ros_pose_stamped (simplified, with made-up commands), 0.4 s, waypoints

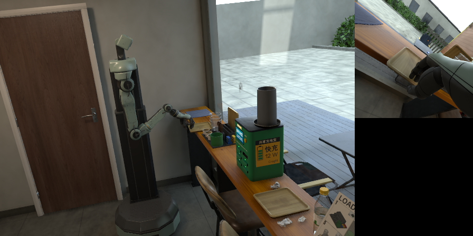R 2 467 23, 2 18 -98, 6 98 18, 22, tips 19 36 149, 30 76 150, 8 77 150, -13 49 79. Base. Camera 2328 13 881, -94 15 -31, 19 98 -11
pose: {position: {x: 0.0021, y: 0.4673, z: 0.0231}, orientation: {x: 0.031, y: 0.996, z: 0.088, w: 0.005}}
gripper: {position: 0.0216}
thumb: {thumb_x: 0.0193, thumb_y: 0.0358, thumb_z: 0.1489}
index: {index_x: 0.0305, index_y: 0.0763, index_z: 0.1499}
middle: {middle_x: 0.0083, middle_y: 0.0768, middle_z: 0.1499}
ring: {ring_x: -0.0134, ring_y: 0.0485, ring_z: 0.0794}
base: {forward: 0.0000, left: 0.0000, turn_left: 0.000}

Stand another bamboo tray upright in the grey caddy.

pose: {position: {x: -0.0002, y: 0.4672, z: 0.0480}, orientation: {x: -0.033, y: 0.995, z: 0.078, w: 0.058}}
gripper: {position: 0.0313}
thumb: {thumb_x: 0.0192, thumb_y: 0.0308, thumb_z: 0.1489}
index: {index_x: 0.0304, index_y: 0.0810, index_z: 0.1498}
middle: {middle_x: 0.0083, middle_y: 0.0817, middle_z: 0.1499}
ring: {ring_x: -0.0135, ring_y: 0.0485, ring_z: 0.0795}
base: {forward: -0.0001, left: 0.0000, turn_left: 0.000}
